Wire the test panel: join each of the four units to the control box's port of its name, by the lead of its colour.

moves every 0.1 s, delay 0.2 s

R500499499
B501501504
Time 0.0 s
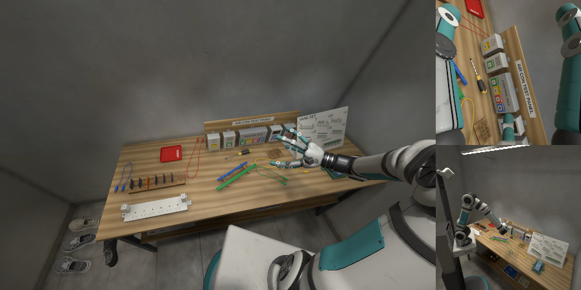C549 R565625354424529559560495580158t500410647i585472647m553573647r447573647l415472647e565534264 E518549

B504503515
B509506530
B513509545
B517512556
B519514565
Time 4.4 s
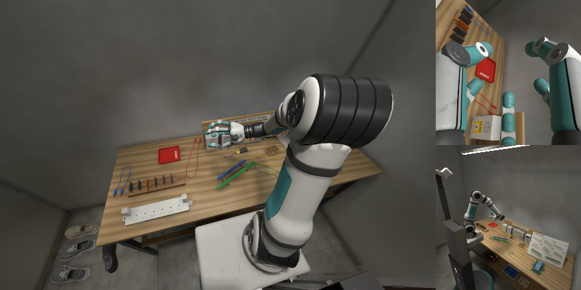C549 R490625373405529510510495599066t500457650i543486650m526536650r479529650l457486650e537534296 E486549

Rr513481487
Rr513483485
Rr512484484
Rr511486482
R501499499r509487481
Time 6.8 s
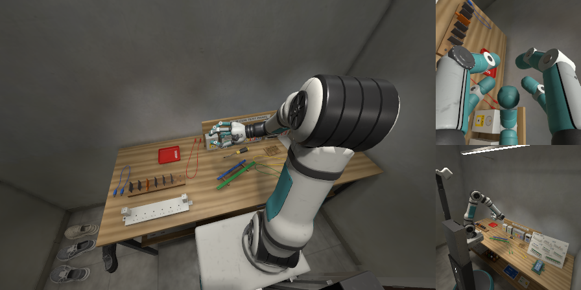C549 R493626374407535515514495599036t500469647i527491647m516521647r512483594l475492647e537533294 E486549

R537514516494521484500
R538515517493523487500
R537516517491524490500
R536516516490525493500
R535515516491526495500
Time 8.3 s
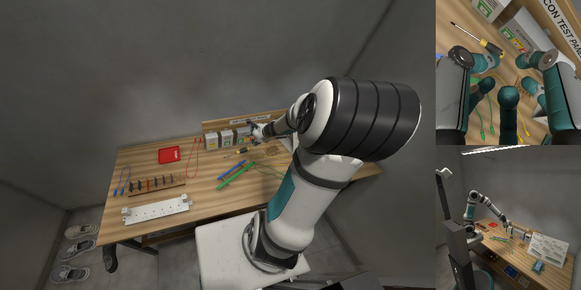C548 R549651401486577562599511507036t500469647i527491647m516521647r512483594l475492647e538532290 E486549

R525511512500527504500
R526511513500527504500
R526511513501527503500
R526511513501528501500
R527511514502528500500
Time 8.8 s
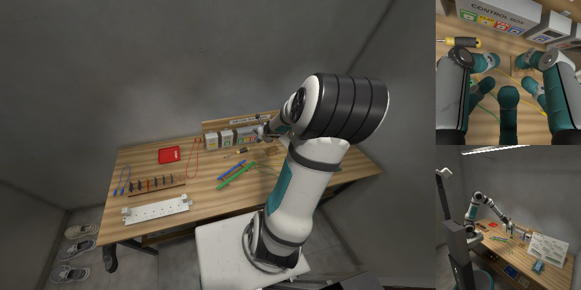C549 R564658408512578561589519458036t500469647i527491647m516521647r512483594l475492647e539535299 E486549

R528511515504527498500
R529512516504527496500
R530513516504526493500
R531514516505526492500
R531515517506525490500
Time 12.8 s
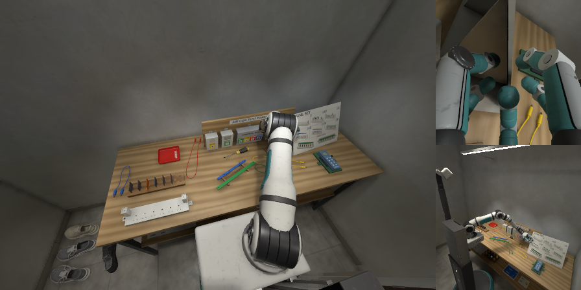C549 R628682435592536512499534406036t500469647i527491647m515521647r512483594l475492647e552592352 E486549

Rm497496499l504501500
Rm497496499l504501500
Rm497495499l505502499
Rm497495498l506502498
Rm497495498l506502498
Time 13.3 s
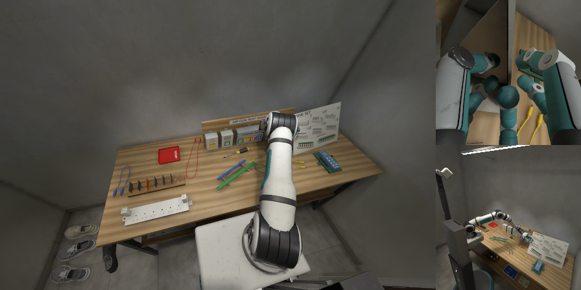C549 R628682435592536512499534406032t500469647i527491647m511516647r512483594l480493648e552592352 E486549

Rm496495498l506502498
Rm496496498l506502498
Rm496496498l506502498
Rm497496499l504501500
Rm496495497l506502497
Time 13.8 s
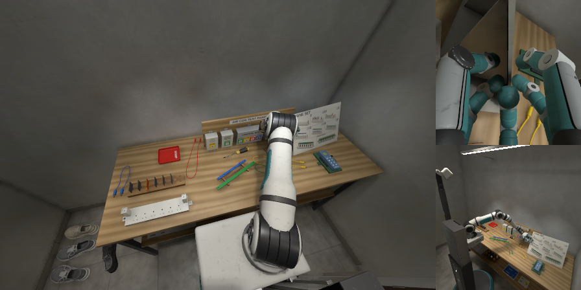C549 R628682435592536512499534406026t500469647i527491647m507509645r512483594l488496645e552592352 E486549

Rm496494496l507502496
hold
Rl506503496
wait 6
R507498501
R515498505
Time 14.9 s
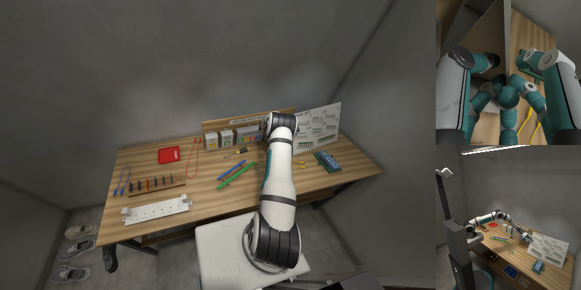C549 R628682435592537512499534406024t500469647i527491647m505506644r512483594l492497644e552592352 E486549

R522499507
R525500508
R526499508
R525498509
R525498509
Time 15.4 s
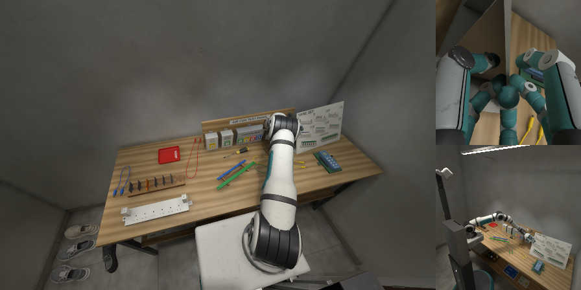C549 R637682438592537512499534406023t500469647i527491647m505506644r512483594l492497644e556597352 E486549

R524499509
R524499508
R522498507
R518498506
R513498504
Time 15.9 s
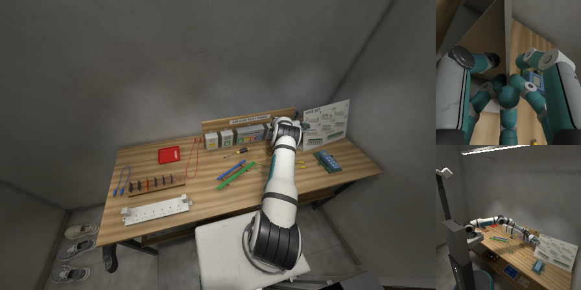C549 R650682443592537512499534406023t500469647i527491647m505506644r512483594l492497644e562608352 E486549

R506498502
hold
hold
hold
hold
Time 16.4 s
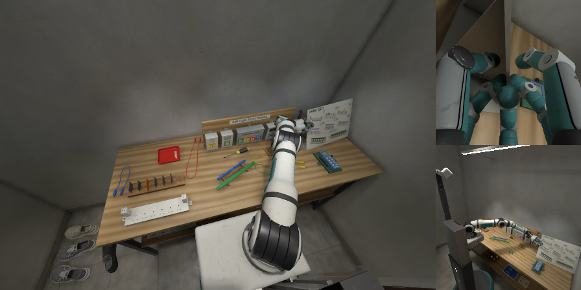C549 R656682446592537512499534406023t500469647i527491647m505506644r512483594l492497644e564615352 E486549

hold
R499497498
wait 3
Rt500504500i496501500m502503500l497499500
hold
R499498498
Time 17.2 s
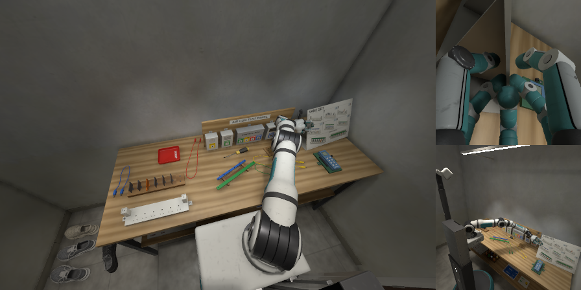C549 R656682445592537512499534406023t500469647i527491647m505506644r512483594l492497644e564614352 E486549

Rm502503500l497499500
Rm502503500l497499500
Rm502503500l497499500
Rm503505502l496499501
Rm503505503l495499502
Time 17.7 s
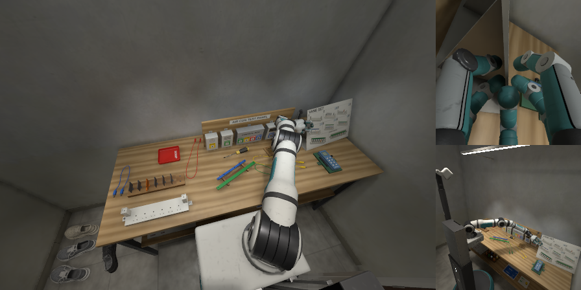C549 R656681445592537512499534406024t500473647i523492647m507509643r512483594l488496644e564614352 E486549

Rm502503502l496499502
Rm501501502
Rl499500501
Rm500500501
Rt500504500i497502500m498497500l503501500
hold
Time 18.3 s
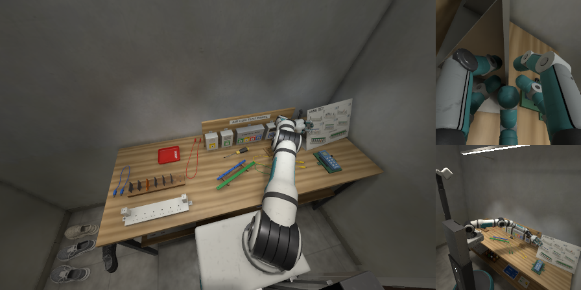C549 R656682445592537512499534406028t500473647i523492647m511515647r512483594l483494646e564614352 E486549

Ri497501500m498497500l503501500
Rl502501500
hold
Ri499500500
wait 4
R488497496
R477495492
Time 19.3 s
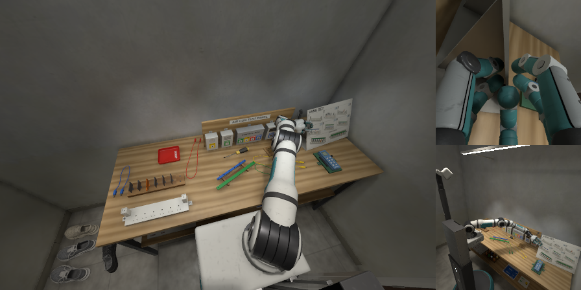C549 R656682445592537512499534406023t500477647i519494647m508511647r512483594l486496646e564614352 E486549

R466492487501502501500
R460492483503504501500
R455492479505508502500
R452492475506511504500
R451492472508514505500
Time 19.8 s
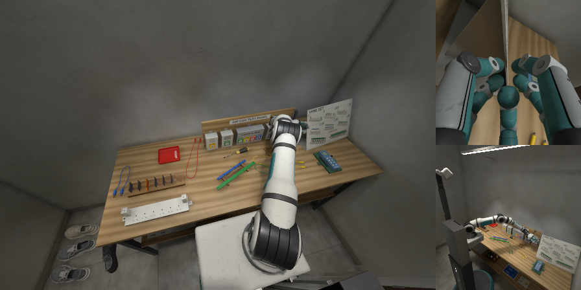C549 R643679441592537511497536407023t500477647i519494647m508511647r512483594l486496646e559601352 E486549

R451493470510516505500
R452495469510518505500
R452496469511519505500
R453499469511519506500
R453501469511519506500
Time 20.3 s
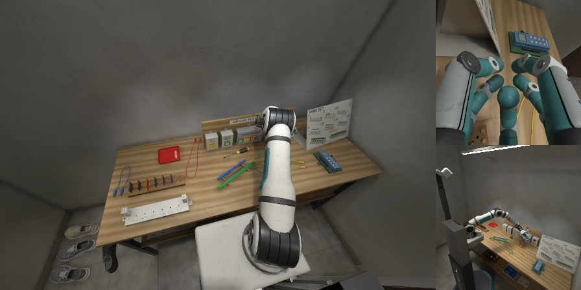C549 R617676426590543495471549417023t500477647i519494647m508511647r512483594l486496646e547586351 E486549

R453504469511519506500
R453507469511519506500
R455510470510518506500
R457512470510517505500
R462515471508514504500
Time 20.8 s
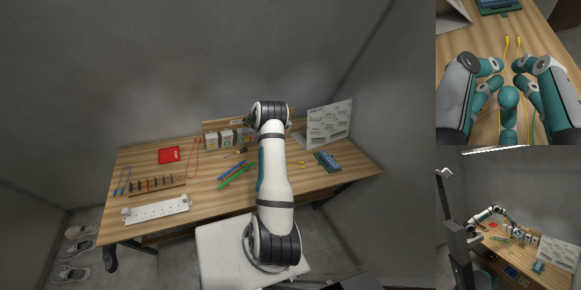C549 R592678410580555476443559444023t500477647i519494647m508511647r512483594l486496646e537577348 E486549

R468516472506511504500
R480519474505509504500
R491521477504507503500
R504519483
R511515489
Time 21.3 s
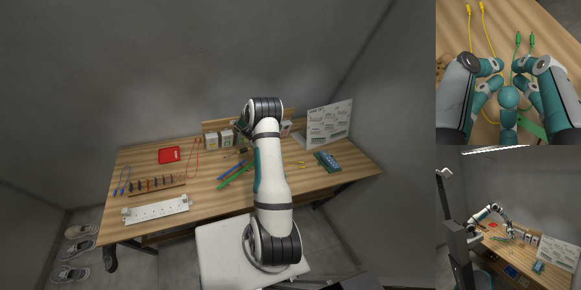C549 R573687395570564468428561467023t500477647i519494647m508511647r512483594l486496646e531572346 E486549

R509509495
hold
hold
R500499499
hold
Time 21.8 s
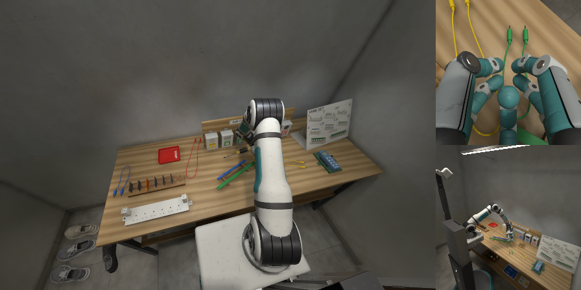C549 R575694390568566466426561471023t500477647i519494647m508511647r512483594l486496646e532574346 E486549

hold
R501500499
R502500499
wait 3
R508505496
R516511491
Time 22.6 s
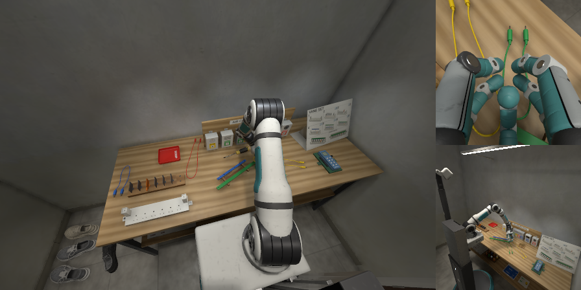C549 R575694390568566466426561471023t500477647i519494647m508511647r512483594l486496646e533574346 E486549

R522515487
R525517486
R526519486
R525520486501500500500
R523520487
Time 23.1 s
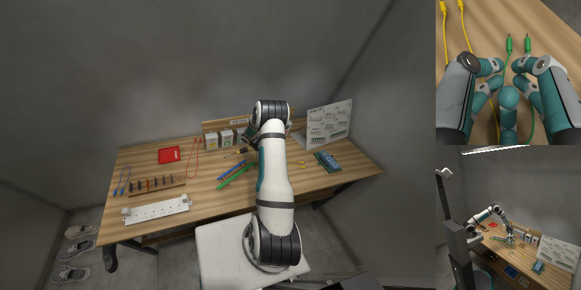C549 R585701385568566466426561471023t500477647i519494647m508511647r512483594l486496646e538576348 E486549

R521519488
R517517491
R513515493
R509513495
R506510496
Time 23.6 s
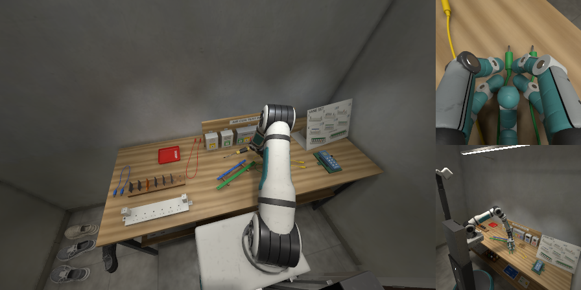C549 R596712379567566467426561471023t500477647i519494647m508511647r512483594l486496646e545582350 E486549

R503505497
R501501498m499502500
Rm499504501l497501502
Rm498506502l496502503
Rm498508502l496503503
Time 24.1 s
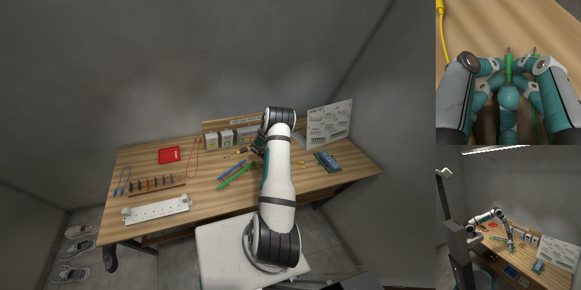C549 R598715378568566467426561471022t500477647i519494647m509509646r512483594l488495646e547585351 E486549

Rm491495497l507506498
Rm489490491l513507491
hold
Rm493495495l507506494
hold
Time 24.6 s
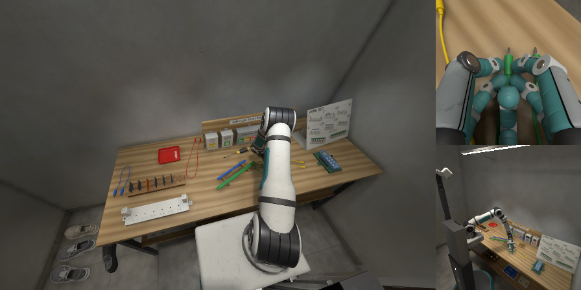C549 R598716378568566467426561471019t500477647i519494647m505507644r512483594l492497645e547585351 E486549

Rm493496496
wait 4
Rm492489491l513505491
hold
hold
hold
Rm490492492l511507492
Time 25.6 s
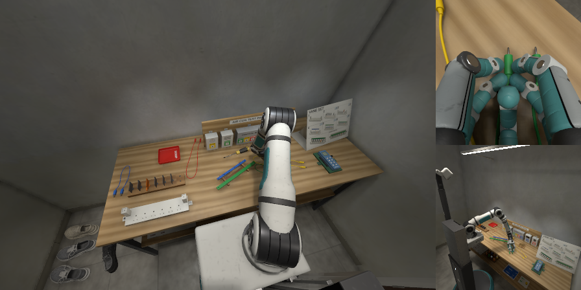C549 R598716378568566467426561471019t500477647i519494647m506506644r512483594l493495644e547585351 E486549

hold
hold
hold
hold
R500487499500499500500
R498474499500497500500
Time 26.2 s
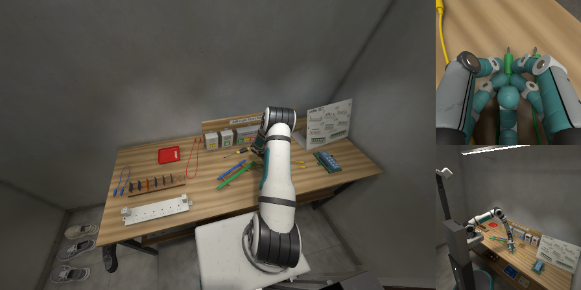C549 R598716378568566467426561471019t500477647i519494647m507506644r512483594l493495644e547585351 E486549

R490464501500490500500
R481461503500483500500
R473462505500477500500
R468467506499474500500
R467472507499473500500
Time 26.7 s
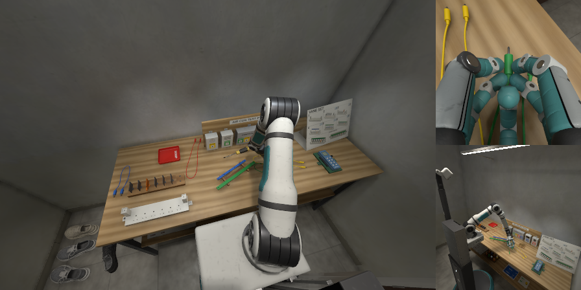C549 R593700380573566480433561458019t500477647i519494647m506506644r512483594l493495644e543572344 E486549

R469476507500473500500
R470479507500473501500
R470482507500473501500
R471486507500473500500
R471488506499473500500
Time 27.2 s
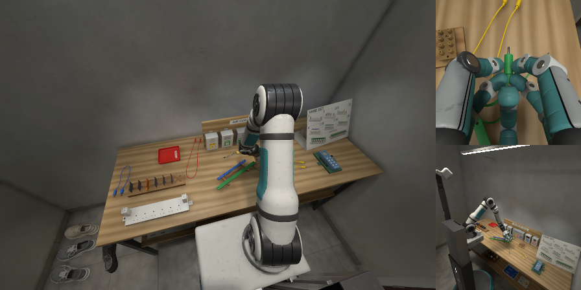C549 R576687385573566518462560430019t500477647i519494647m506506644r512483594l493495644e532554331 E486549

R470491507499473501500
R470494507500473501500
R471497507500473501500
R472500507500474501500
R473502507500475501500
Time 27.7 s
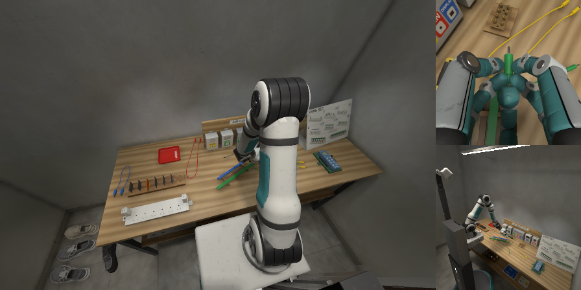C549 R559682391555567550501559420019t500477647i519494647m506506643r512483594l493495644e528546321 E486549

R474505507500477501500
R476507507500478501500
R476509507500478501500
R476512507500478501500
R475513508500477501500
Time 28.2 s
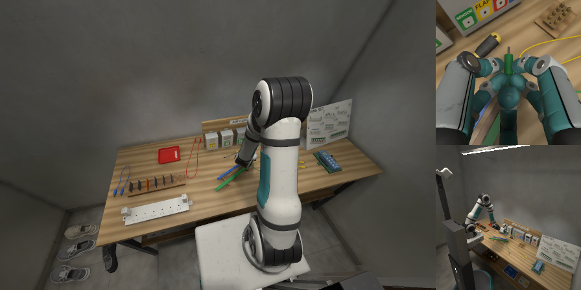C549 R543685396528568568535559427019t500477647i519494647m506506643r512483594l493495644e528545320 E486549

R473516511500477501500
R471518513500477501500
R471520516500478501500
R474521518500480501500
R480520519500486501500
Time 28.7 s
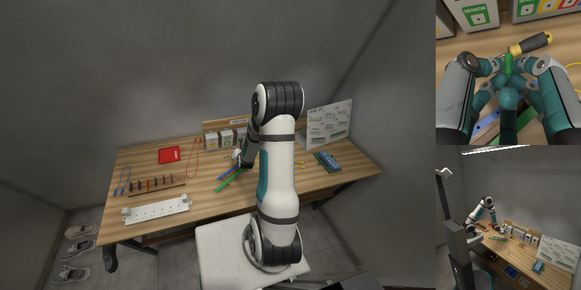C549 R527694402497568573562559447019t500477647i519494647m506506643r512483594l493495644e530551328 E486549

R487518519501493500500
R492515516501497500500
R496511513
R499505507
hold
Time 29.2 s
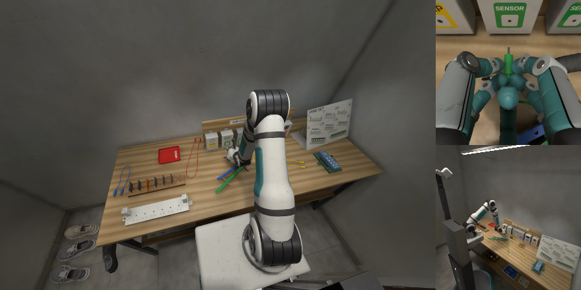C549 R518704411484568571570559459019t500477647i519494647m506506643r512483594l493495644e530562338 E486549

hold
hold
R500499505
R499499510501500501500
R498499512
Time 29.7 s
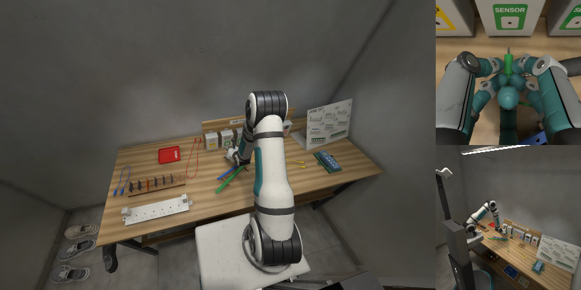C549 R518705412484568571570559459019t500477647i519494647m506506643r512483594l493495644e529564340 E486549

R499499512502500501500
R499499511
R499499510
R499499507
R499499505
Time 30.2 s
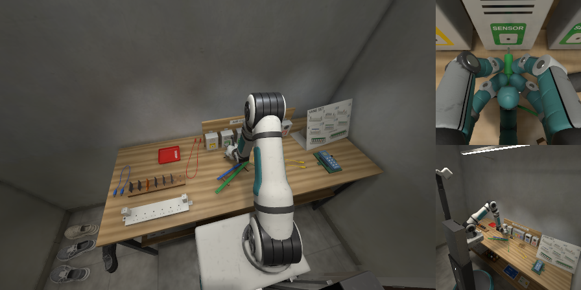C549 R517705419483566573569561460019t500477647i519494647m506506644r512483594l493495644e529566341 E486549

R500499503
R500499503
R500499503501500500500
R500499503
R500499502
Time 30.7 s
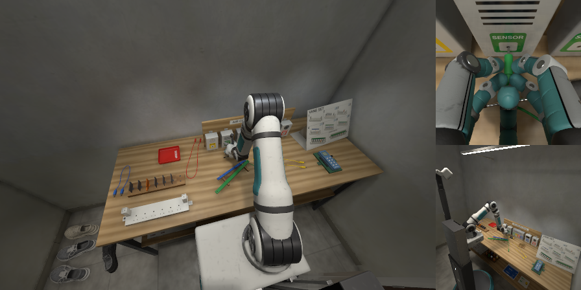C549 R516705422483566573569561461019t500477647i519494647m506506644r512483594l493495644e529567342 E486549

R500499503
R499499504
R499499505
hold
hold
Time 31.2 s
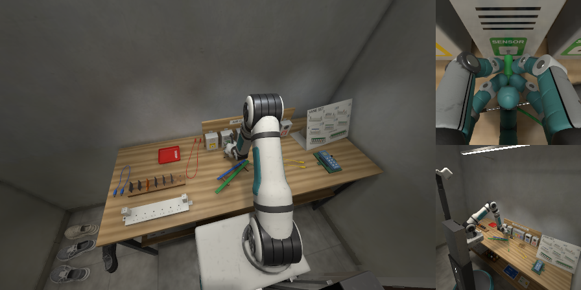C549 R516705424483566573569561461019t500477647i519494647m506506644r512483594l493496644e529568343 E486549

hold
R500498504
R499498506
R499497507
R499497509
R498497510
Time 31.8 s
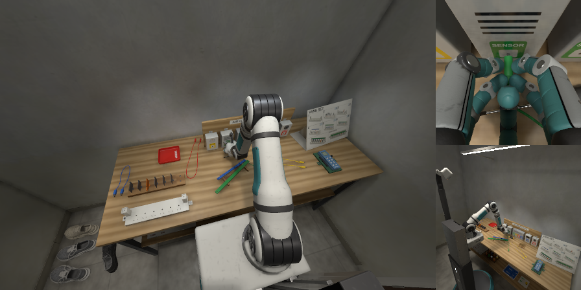C549 R516705425483566573569561461019t500477647i519494647m505507644r512483594l492497644e528568343 E486549

R498497510m493488491l514503491
R498497510
R498496511
Rm492489492l511502494
hold
